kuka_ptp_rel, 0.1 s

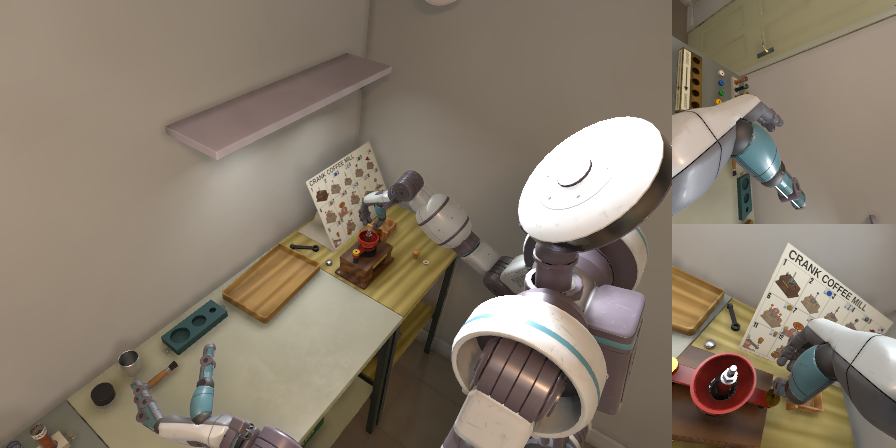R joints 33 28 1 106 22 -86 15, 706 -401 939, 0 0 -100, 99 -16 0, 24, tips 26 41 152, 34 85 155, 9 85 154. L joints 15 20 48 134 49 -66 97, 541 544 1251, 88 -47 11, -47 -80 36, 119, tips 21 14 152, 30 -130 154, 6 -130 154. Torso joints 530. Base. Camera 38 754 2001, 46 -63 -63, -79 -61 4

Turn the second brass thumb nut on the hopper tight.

R: PTP_REL {A1 -0.59, A2 0.19, A3 0.35, A4 0.69, A5 0.19, A6 -0.18, A7 0.05}
R: GRIP(32.9)
R: SET_thumb({thumb_x -0.5, thumb_y -1.7, thumb_z 0.9})
L: PTP_REL {A1 0.00, A2 0.02, A3 0.03, A4 -0.11, A5 0.06, A6 0.04, A7 -0.06}
